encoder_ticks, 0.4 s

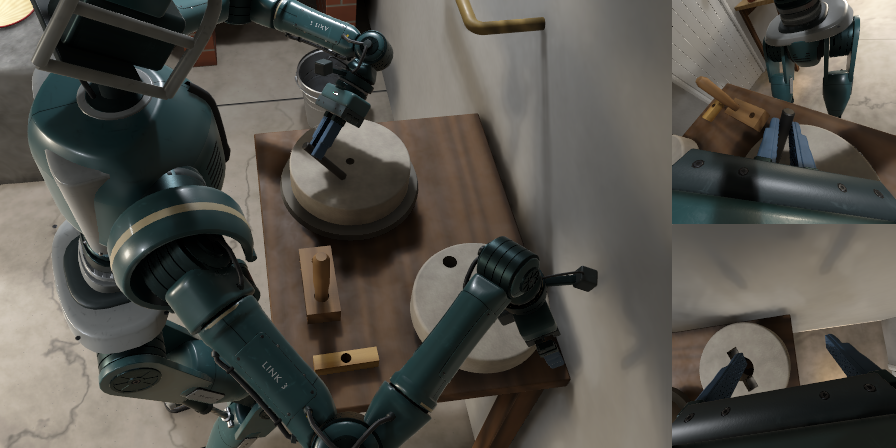R joints 43 63 -26 104 -120 92 33, 511 -409 204, 43 -7 -90, -17 -99 0, 110. L joints 67 35 -76 92 -54 95 -129, 340 75 149, -70 -41 -58, -12 87 -47, 15. Torso joints 378. Base. Camera 38 -759 1148, 22 54 -81, 93 -37 1
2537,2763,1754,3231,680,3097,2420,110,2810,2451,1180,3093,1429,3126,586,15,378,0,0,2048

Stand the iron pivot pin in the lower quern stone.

2536,2764,1754,3231,681,3096,2420,110,2790,2460,1195,3009,1524,3131,673,0,378,0,0,2048
